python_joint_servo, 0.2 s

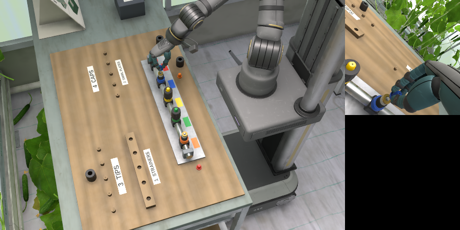R joints 122 48 115 136 -64 41 34, 395 -98 133, 0 0 -100, 100 -9 0, 3, tips 13 30 104, 21 44 106, 5 47 106. Torso joints 512. Base. Camera 626 767 1135, -17 -54 -82, -95 30 0
arm.servo_j([2.129, 0.829, 2.012, 2.377, -1.118, 0.720, 0.592])
arm.gripper.move(0.003)
arm.move_thumb(0.013, 0.030, 0.104)
arm.move_index(0.021, 0.044, 0.106)
arm.move_middle(0.005, 0.047, 0.106)
torso.move(0.512)
base.move(0.000, 0.000, 0.000)

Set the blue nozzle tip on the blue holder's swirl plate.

arm.servo_j([2.183, 0.837, 2.002, 2.441, -1.192, 0.621, 0.642])
arm.gripper.move(0.000)
arm.move_thumb(0.014, 0.040, 0.101)
arm.move_index(0.019, 0.039, 0.104)
arm.move_middle(0.005, 0.042, 0.103)
